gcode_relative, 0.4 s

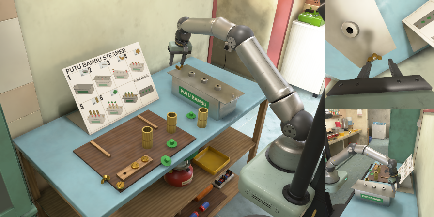R 741 -120 144, 23 -3 -97, 50 86 9, 50. Camera -256 1012 896, 57 -59 -57, -71 -70 2

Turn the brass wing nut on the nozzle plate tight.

G91 G1 X-7.3 Y1.3 Z-0.4 A-0.6 B-0.2 C0.8 S50.3
